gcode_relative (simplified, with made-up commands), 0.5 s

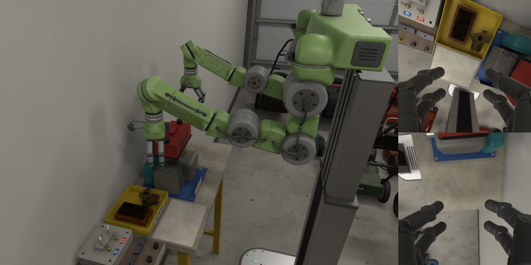R 542 -220 1141, 0 0 -100, 100 -5 0, 60, tips 18 -38 147, 18 38 147, -18 38 147, -18 -38 147. L 533 220 1139, 0 0 -100, 32 -95 0, 59, tips 18 38 147, 18 -38 147, -18 -37 147, -18 38 147. Base. Camera 156 1040 1771, 23 -83 -51, -96 -27 0

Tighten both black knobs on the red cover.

M2
